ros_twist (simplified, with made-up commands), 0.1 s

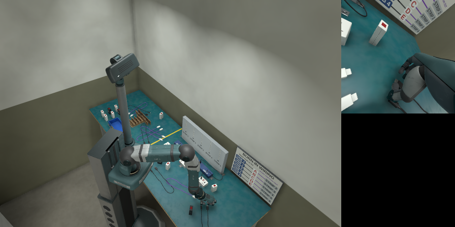R 546 173 11, 2 -5 -100, 93 38 0, 18, tips 17 24 106, 17 71 108, 6 43 74. Base. Camera 638 -755 1617, -29 70 -65, 92 40 1

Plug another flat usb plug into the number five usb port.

twist: {linear: {x: -0.007, y: 0.003, z: -0.049}, angular: {x: 0.00, y: 0.00, z: 0.00}}
gripper: {position: 0.019}
thumb: {thumb_x: 0.000, thumb_y: 0.000, thumb_z: 0.000}
index: {index_x: 0.000, index_y: 0.000, index_z: 0.000}
middle: {middle_x: 0.000, middle_y: 0.000, middle_z: 0.000}
cmd_vel: {linear: {x: 0.000, y: 0.000}, angular: {z: 0.00}}
